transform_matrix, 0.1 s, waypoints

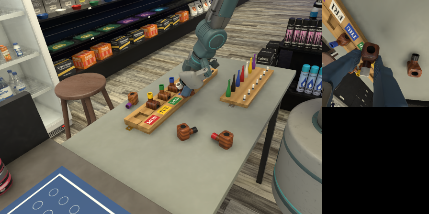R 513 129 107, 37 10 -92, -79 55 -26, 37. Base. Camera -75 642 559, 69 -47 -55, -60 -80 -8
matrix: -0.481 -0.793 0.373 0.513 -0.828 0.551 0.103 0.129 -0.287 -0.260 -0.922 0.107; gripper: 0.037
base: 0.000 0.000 0.000

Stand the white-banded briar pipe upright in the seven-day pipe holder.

matrix: -0.472 -0.799 0.373 0.518 -0.836 0.540 0.098 0.125 -0.280 -0.265 -0.923 0.108; gripper: 0.027
base: 0.001 0.000 0.000
